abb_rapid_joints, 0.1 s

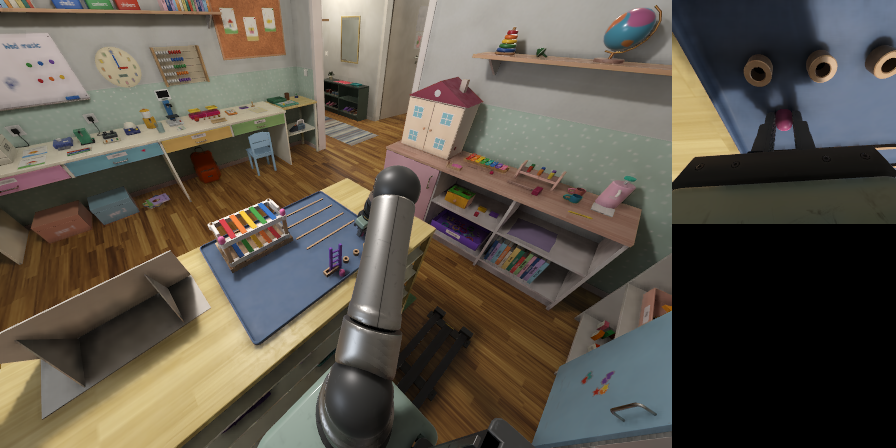R joints 59 53 9 83 10 36 -62, 462 -486 23, 28 0 -96, 0 100 0, 21. Torso joints 564. Base. Camera -6 94 733, 55 -50 -67, -67 -74 0
MoveAbsJ [59.1,52.8,8.8,82.8,10.2,35.7,-62.5], vmax, fine, tool0;
g_MoveTo 21.2;
Set_torso [564.3];
Set_base [0.0,0.0,0.0];

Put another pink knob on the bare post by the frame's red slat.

MoveAbsJ [59.1,51.9,8.8,83.0,10.2,36.4,-62.3], vmax, fine, tool0;
g_MoveTo 0.0;
